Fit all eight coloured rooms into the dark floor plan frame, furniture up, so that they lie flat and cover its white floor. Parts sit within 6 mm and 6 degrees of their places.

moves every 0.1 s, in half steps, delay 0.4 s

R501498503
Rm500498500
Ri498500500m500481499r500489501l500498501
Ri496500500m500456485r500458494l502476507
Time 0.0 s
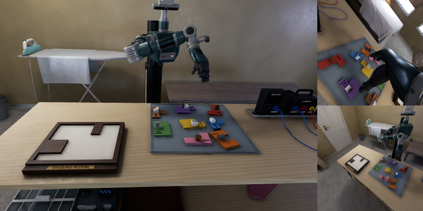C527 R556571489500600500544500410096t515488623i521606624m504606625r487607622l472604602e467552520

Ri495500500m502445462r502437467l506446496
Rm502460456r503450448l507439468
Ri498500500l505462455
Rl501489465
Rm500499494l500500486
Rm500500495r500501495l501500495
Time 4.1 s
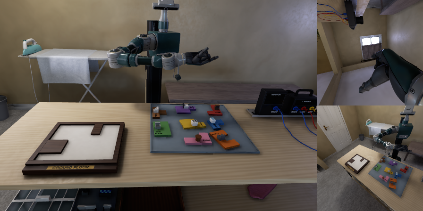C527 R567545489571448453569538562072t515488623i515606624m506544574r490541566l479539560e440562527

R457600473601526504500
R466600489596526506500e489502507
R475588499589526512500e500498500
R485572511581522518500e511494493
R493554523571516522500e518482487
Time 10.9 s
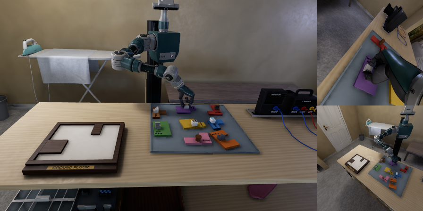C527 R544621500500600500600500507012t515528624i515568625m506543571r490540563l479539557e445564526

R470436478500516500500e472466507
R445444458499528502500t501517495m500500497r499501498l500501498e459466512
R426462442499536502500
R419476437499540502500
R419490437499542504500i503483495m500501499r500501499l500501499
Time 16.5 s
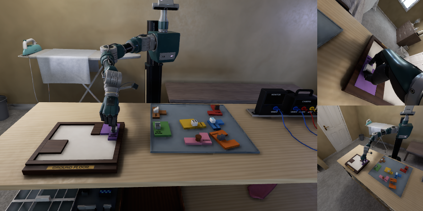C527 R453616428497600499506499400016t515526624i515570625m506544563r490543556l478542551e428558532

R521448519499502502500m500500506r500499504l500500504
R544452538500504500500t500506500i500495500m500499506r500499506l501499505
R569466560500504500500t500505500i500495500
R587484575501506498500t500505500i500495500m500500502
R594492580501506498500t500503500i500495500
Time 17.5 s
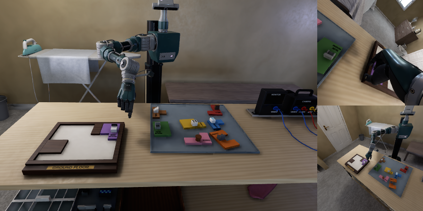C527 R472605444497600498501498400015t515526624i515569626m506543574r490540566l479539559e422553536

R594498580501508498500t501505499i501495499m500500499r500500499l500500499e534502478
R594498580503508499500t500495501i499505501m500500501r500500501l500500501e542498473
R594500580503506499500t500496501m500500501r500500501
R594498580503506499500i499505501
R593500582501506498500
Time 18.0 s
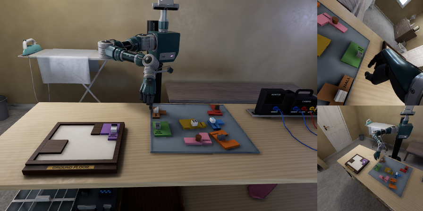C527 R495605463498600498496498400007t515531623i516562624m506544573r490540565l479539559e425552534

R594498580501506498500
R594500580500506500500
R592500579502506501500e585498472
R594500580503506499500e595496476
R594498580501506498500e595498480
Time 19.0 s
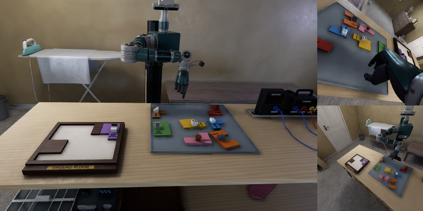C527 R541606503500600499484499401013t515527624i515566625m506544574r490540566l478539559e460553521

R527500525
hold
R503500503
hold
hold
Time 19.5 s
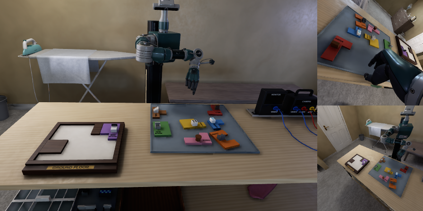C527 R557605516500600500480500402013t515527624i515566625m506544574r490540566l478539559e481551520

R501498503 B501500501
B506498506
B517495516
B530491528
B541488537
B548486542
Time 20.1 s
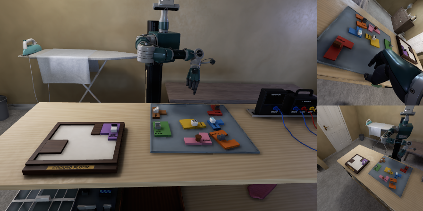C527 R558605517500600500480500402013t515527624i515566625m506544574r490540566l478539559e483552520

B550486544
B547487542
B539489536
B528491527
B515495515
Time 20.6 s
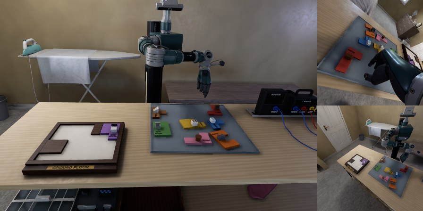C527 R574606505500600500491500400013t515527624i515566625m506544574r490540566l478539559e497552504

hold
hold
hold
hold
hold
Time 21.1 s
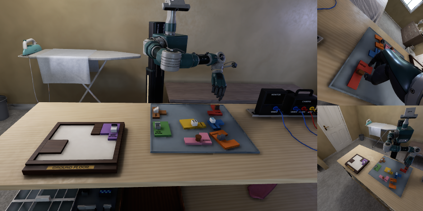C527 R590606497500600500501500400013t515527624i515566625m506544574r490540566l478539559e515552486

hold
hold
hold
R501514503e503494499
R504528501
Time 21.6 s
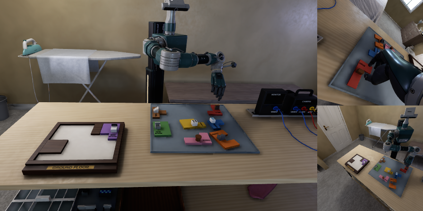C527 R589605498500600500501500400013t515527624i515566625m506544574r490540566l478539559e515552486

R504536500e508498501
R504538501500502500500e507506503
R504540501e506512502
R502546505t500502500i500498500
R501540503t500505500i500496500
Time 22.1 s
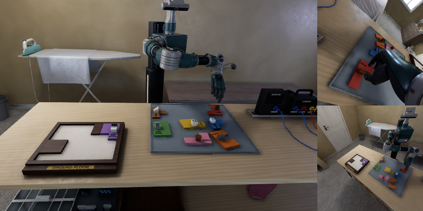C527 R590609497500600500501500400013t515527624i515566625m506544574r490540566l478539559e515551486

R499530502i500496500
R499516502t500504500i500496500
R499508504t500503500i501495500
Rt500503500
Rt500504500i501495500
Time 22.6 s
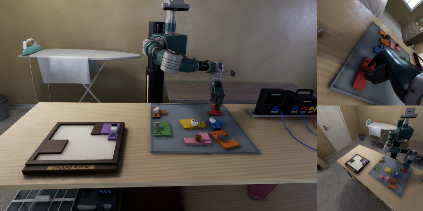C527 R590619497500600500500500400009t515530624i515564625m506544574r490540566l478539559e517555487

Rt500502499i500497499
Rt501509497i501491497m500500498r500500498l501500498
Rt501515495i502485494m500500497r500500497
Rt502517494i503485494m500500497r500500497l501500497
Ri503484494m500500497r500500497
R501490503m500500497r500500497l500500498
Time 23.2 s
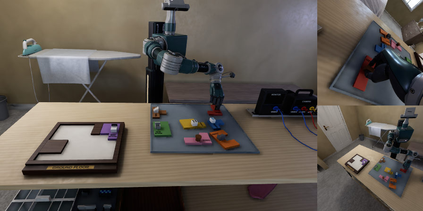C527 R590621497500600500500500400003t515533624i516559626m506544574r490540566l478539559e517557487

R501478503t501516495m500500497r500500497l500500498
R498456499m500500497r500500497l500501498
R493436497
R476426485t502516495m500500497r500501497l500501498
R451426466e440452484
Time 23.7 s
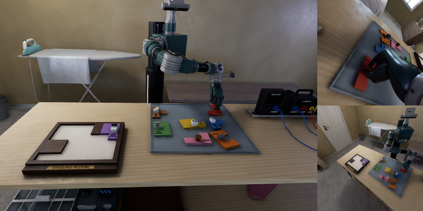C527 R590620497500600500500500400002t515534624i517558625m506544569r490540561l479539556e517556487

R426440447m500500497l500501498
R413460437502498501500r499501499
R408484433
R406494431m500501499r500501499l500501499e382498494
R406498432e382496502
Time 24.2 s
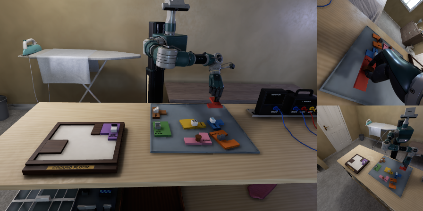C527 R584604492501600500500500400002t515535624i517558625m506544565r490541558l479541553e510549485

R404498432e381500511
R404500432502498501500t503516495r499501499e386506519
R404498432e388504526
R404498432
R406498432
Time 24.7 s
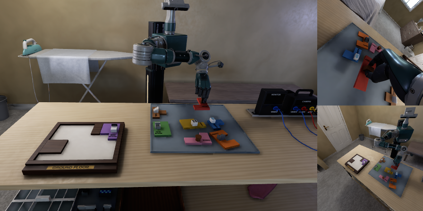C527 R560601475500600501501501400002t515535624i517558625m507545563r490542556l478542551e482545482

R406498431
R405498430
R404496432500498500500
R404498432
R406498432
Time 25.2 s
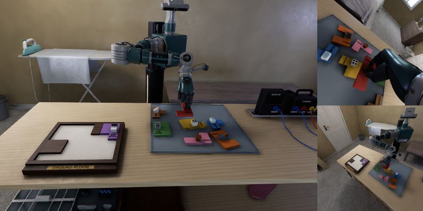C527 R536601457500600503502503400002t516535624i517559625m507545563r489542556l478542551e454547488

R405498430500500500500
R405498430
R404498432502500501500
R406496432
R404496432
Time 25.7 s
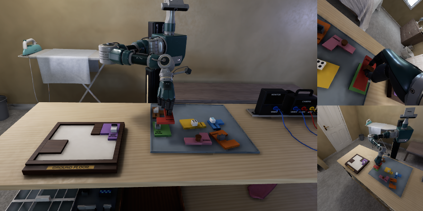C527 R512601439500600504503504400002t516535624i517559625m507545563r489542556l478542551e437550498

R404498432
R404498432499498502500
R406498432e504496495
R406498432500498500500
R406500432500500500500
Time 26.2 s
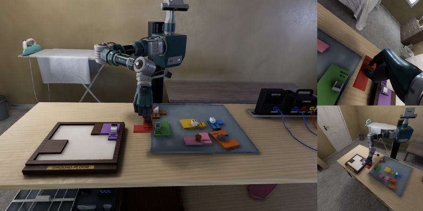C527 R488601422500600506503505400002t516535624i517559625m507545563r489542556l478542551e429551504

R406506432500500500500
R419516442
R444534462
R470540482499500502500
R489538496
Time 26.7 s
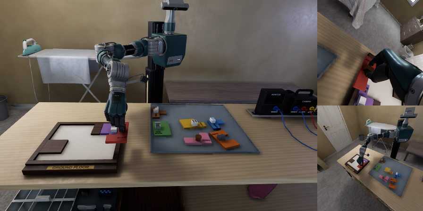C527 R464602404501600507504507400002t516535624i517559625m507545563r489542556l478542551e430551503

R499524502
hold
hold
hold
hold
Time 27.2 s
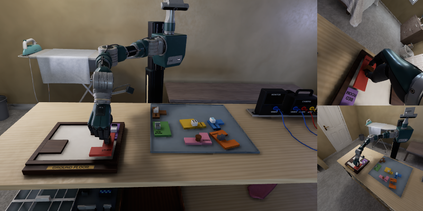C527 R454610396500600507504507400002t516535624i517559625m507545563r489542556l478542551e436553499

hold
hold
R502496505
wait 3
R499504508499502504500
R500512511496504505500
R500516511496502505500
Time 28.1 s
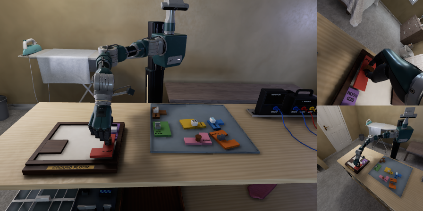C527 R454611396500600507504507400002t516535624i517559625m507545563r489542556l478542551e436553499

R502514507
R501508503
R503504499
R502504501496500500500
R502508505494500500500
R504508508492500499500
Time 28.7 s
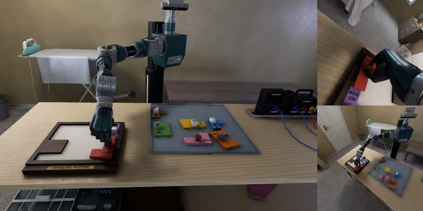C527 R454614397497600505503505400002t516535624i517559625m507545563r489542556l478542551e434553500

R506504507492500499500
R507502505
R502502505
hold
hold
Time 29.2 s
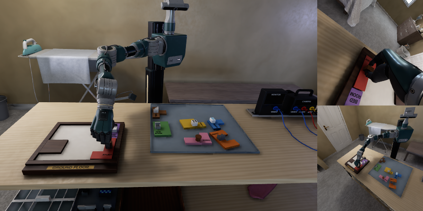C527 R454616397498600502503502400002t516535624i517559625m507545563r489542556l478542551e434554501

hold
R501500503
Rt502512496i501488496
R501498503t501504499i500496499
Rt500499500i500501500
R500496504t500499500
Rt500499500i500502500
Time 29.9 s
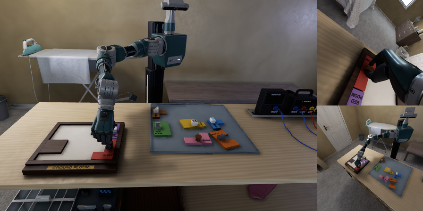C527 R455617397498600499503499400002t516535624i516558625m507545563r489542556l478542551e433554501

Rt500498500i500502500
R501492503t500494500i500506500m500500502r500499502l500499501
R501482503i499505500m500501504r501497503l501498504
R503468503m500499506r500499506l500499503
R504456506497506501500m500499503r500499504l501498505
R509448510499512502500t500499500i500502500m500498505l500500503
R517460517501522503500t500494500i500506500m500499505r500501504l500500503
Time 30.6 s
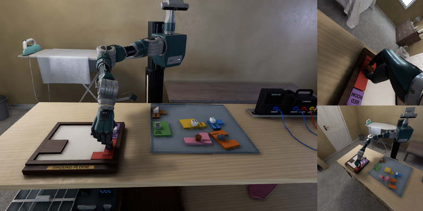C527 R455616397498600499503499400008t515530624i516563626m507545563r490542556l478542551e433554501

R528474523501530503500m500500505l500500502
R533488525500536504500t500496500
R533490525500538504500r500500502
R531494525502538505500r500499501l501500501
R529494524502538505500r500499501
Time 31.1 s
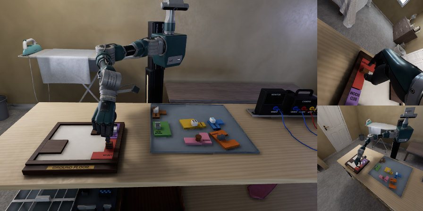C527 R456607399497600499495499400015t515525624i515569626m507543571r490540562l478540557e431552502

R532496523502538505500l501499501
R531496525502540505500
R531498525503538503500
R529498524503538503500e536496473
R529500524505538504500e540494474
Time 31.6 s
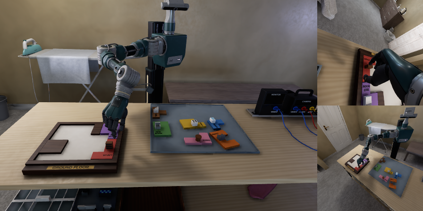C527 R464605404493600502464499407022t515521624i515573626m507544574r490540566l479540559e434552500

R531498525505538504500
R531500525505538504500
R529498524503538503500
R529500524505538504500
R528498523506538502500
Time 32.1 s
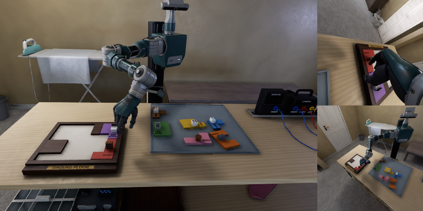C527 R471605410491599507435499424022t515521624i515573626m507544574r490540566l479539560e442552494

R526500522506534502500
R521498519504528501500
R516498515502520501500
R513498511502514501500
R505498508502508501500
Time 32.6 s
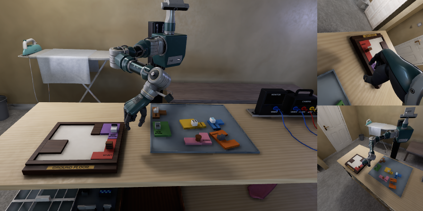C527 R479605415492599513414500449022t515521624i515573626m507544574r490540566l479539560e453552489

R502498505
hold
hold
B501502500
B505508500
